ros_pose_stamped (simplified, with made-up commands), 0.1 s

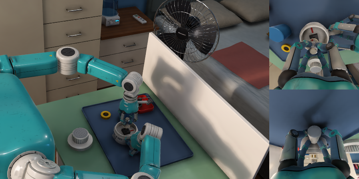R 532 -77 831, 5 51 -86, -65 67 36, 32, tips 0 -23 123, 25 0 123, 0 22 122, -22 0 122. L 539 6 909, 0 0 -100, 39 -92 0, 15, tips 0 13 122, 16 0 123, 0 -15 123, -12 0 122. Base. Camera -166 -928 2002, 48 62 -62, 84 -53 12
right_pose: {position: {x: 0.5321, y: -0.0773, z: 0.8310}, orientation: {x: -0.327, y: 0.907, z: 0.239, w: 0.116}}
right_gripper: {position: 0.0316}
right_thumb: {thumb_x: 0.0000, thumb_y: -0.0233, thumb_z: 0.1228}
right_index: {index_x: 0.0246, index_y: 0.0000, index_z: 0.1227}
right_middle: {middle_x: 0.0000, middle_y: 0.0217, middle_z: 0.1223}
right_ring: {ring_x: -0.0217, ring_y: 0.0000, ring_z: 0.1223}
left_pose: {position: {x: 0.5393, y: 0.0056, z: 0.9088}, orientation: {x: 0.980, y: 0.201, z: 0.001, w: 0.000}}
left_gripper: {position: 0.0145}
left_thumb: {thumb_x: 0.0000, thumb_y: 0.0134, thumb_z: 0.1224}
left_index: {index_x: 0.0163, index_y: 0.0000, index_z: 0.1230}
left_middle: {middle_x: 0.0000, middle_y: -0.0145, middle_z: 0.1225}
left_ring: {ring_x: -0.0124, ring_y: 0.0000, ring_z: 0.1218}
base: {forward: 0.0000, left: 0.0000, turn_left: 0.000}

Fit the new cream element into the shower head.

right_pose: {position: {x: 0.5322, y: -0.0776, z: 0.8293}, orientation: {x: -0.327, y: 0.908, z: 0.234, w: 0.114}}
right_gripper: {position: 0.0169}
right_thumb: {thumb_x: 0.0000, thumb_y: -0.0034, thumb_z: 0.1129}
right_index: {index_x: -0.0034, index_y: 0.0000, index_z: 0.1077}
right_middle: {middle_x: 0.0000, middle_y: -0.0043, middle_z: 0.1074}
right_ring: {ring_x: 0.0042, ring_y: 0.0000, ring_z: 0.1074}
left_pose: {position: {x: 0.5394, y: 0.0051, z: 0.9063}, orientation: {x: 0.981, y: 0.193, z: 0.000, w: 0.000}}
left_gripper: {position: 0.0000}
left_thumb: {thumb_x: 0.0000, thumb_y: -0.0053, thumb_z: 0.1113}
left_index: {index_x: -0.0136, index_y: 0.0000, index_z: 0.1038}
left_middle: {middle_x: 0.0000, middle_y: 0.0134, middle_z: 0.1044}
left_ring: {ring_x: 0.0101, ring_y: 0.0000, ring_z: 0.1064}
